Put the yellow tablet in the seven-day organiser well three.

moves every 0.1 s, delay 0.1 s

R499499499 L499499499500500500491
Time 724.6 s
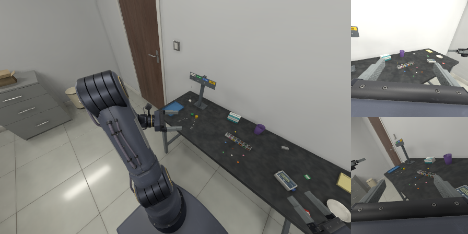C545 R620633276478507597593531519110e611557197 L506611356599507512512496401110e457540311

L506502501500500502500
L516507505499499505482
L530514509498499508500
L541518512498498510491
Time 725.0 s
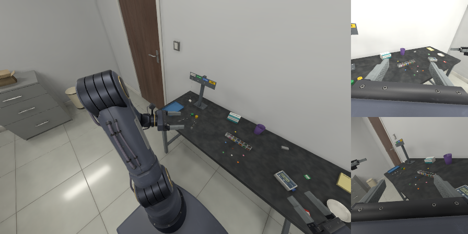C545 R620633276478507597593531519110e611557197 L513615359598514513513496401092e457540311

L548521514498498512500
L548522515498498512491
L548522516498498512500
L549523516498498512491
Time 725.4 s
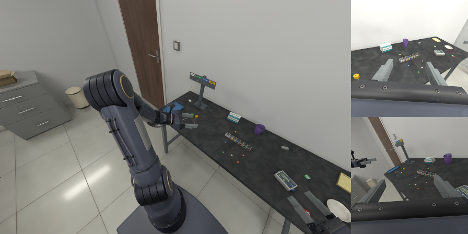C545 R619633276478507597593531519110e610557197 L534624365594530514516495401074e459542317

L549522515498497512500
L547522515498497512491
L547522515498498512500
L548523515498498512490
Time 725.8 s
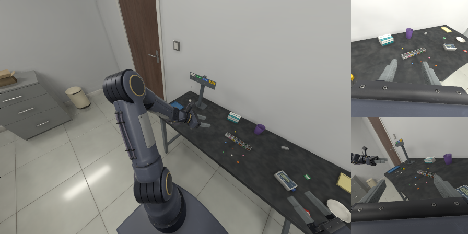C545 R619633276478507597593531519110e610557197 L554634372587546515520495402056e466547328

L548523515498497512500
L548524516498497512491
L546524515498498512500
L547524515498498512491
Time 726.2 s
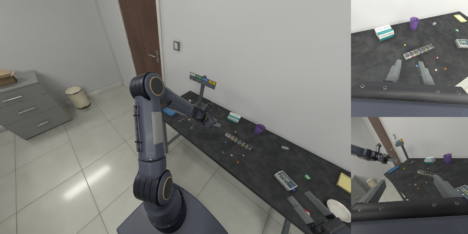C545 R619633276478507597593531519110e610557197 L575644378577561516523495403037e482553338

L547524515498498512500
L547525516498497512500
L546525515498497512500
L545526515498498512500
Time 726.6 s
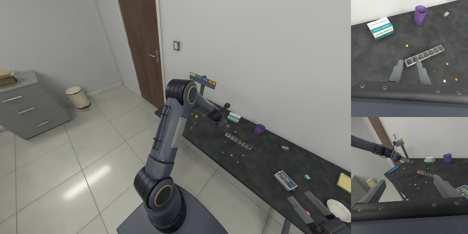C545 R619633276478507597593531519110e610557197 L594655384565574515527496404028e513560335

L545528515498498512500
L543529515498498512500
L540529513499498511500
L537530512499498511500
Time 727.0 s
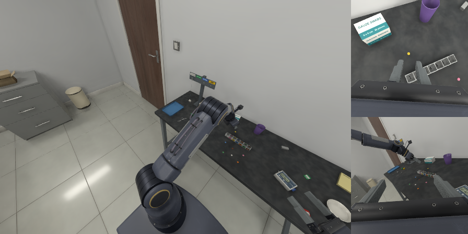C545 R619633276478507597593531519110e610557197 L613667390551585514530498405028e539580329

L527526509499498509500
L516520505499499508500
L507512503499499505500
L502505500
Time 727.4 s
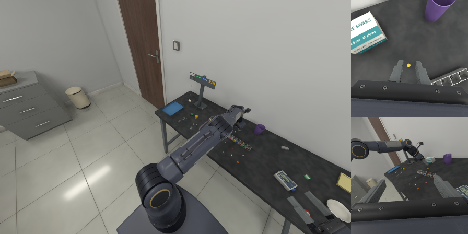C545 R619633276478507597593531519110e610557197 L622676393540590513531500405028e546600330

hold
hold
hold
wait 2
L497498500
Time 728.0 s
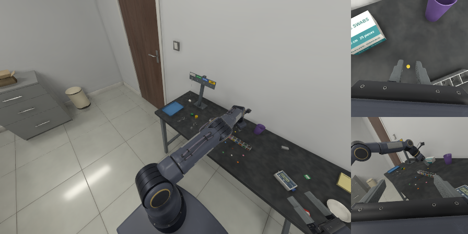C545 R619633276478507597593531519110e610557197 L622676393541590513532500405028e546601330

hold
hold
hold
L499508500500500502500
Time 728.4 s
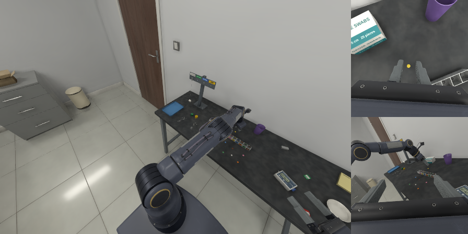C545 R619633276478507597593531519110e610557197 L622676393541590513532500405028e546600330

L499516500499500503500
L498519500499500504500
L498515500499500503500
L498511499499500502500
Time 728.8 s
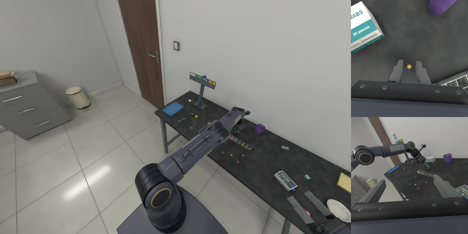C545 R619633276478507597593531519110e610557197 L622683393536593512532500405028e546610332

L498507499499500502500
hold
L498500499
hold
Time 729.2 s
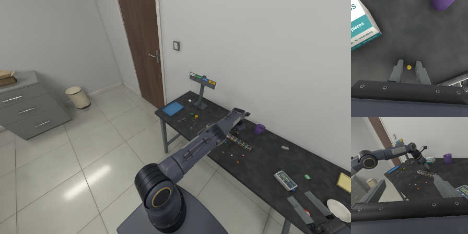C545 R619633276478507597593531519110e610557197 L622685393534593511532500405028e546614333

L498499499500500500480
hold
hold
hold
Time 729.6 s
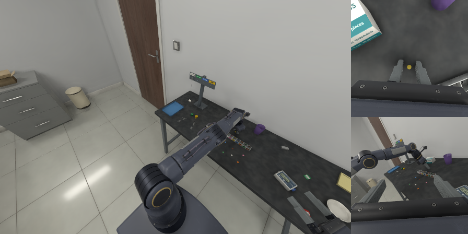C545 R619633276478507597593531519110e610557197 L621685393534593511532500405028e546614333

hold
hold
hold
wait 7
L498493498
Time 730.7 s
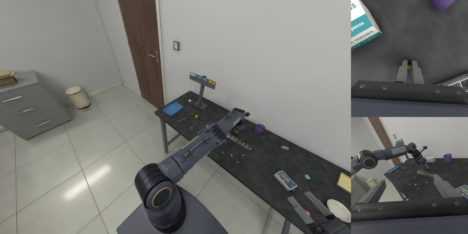C545 R619633276478507597593531519110e610557197 L621685393534593511532500405009e546614333

L498485496500501500500
L497477489
L494475481500501500500
L488479472500502500500
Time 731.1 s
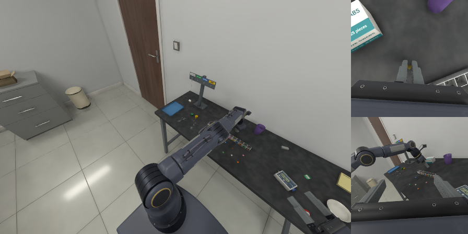C545 R619633276478507597593531519110e610557197 L621679390534593511531500405009e548600328

L483489468500502501500
L482500471
L483507476499501501500
L486510484
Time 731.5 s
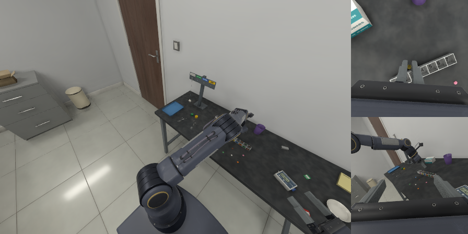C545 R619633276478507597593531519110e610557197 L615676378534594510529500404009e548584320

L490509490500501501500
L494507495500501501500
L497505498
L498503500
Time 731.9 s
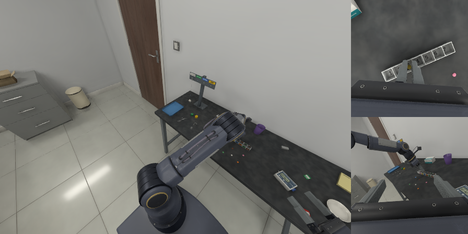C545 R619633276478507597593531519110e610557197 L612679374533594510527500404009e547583319

hold
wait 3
L500499500
hold
hold
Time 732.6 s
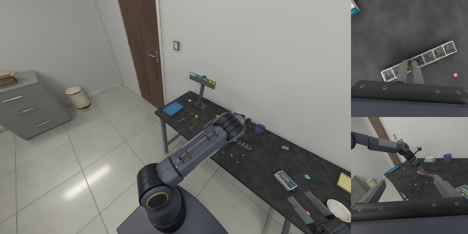C545 R619633276478507597593531519110e610557197 L612680374533594509527500404009e548583319

hold
L499499500500500500515
hold
hold
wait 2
